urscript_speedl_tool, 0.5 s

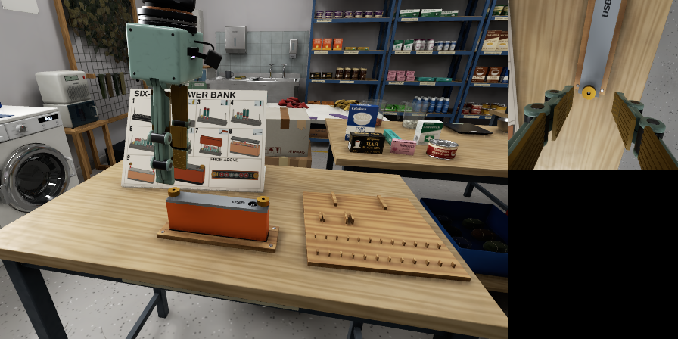R -161 200 488, -10 99 3, -12 2 -99, 60. Base. Camera 363, 0 40 92, 100 -1 0

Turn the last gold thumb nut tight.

speedl(in_tool([0.072, 0.071, -0.135, 0.39, -0.52, 0.00]), a=5)
rq_move(168)
set_base([0.000, 0.000, 0.000])
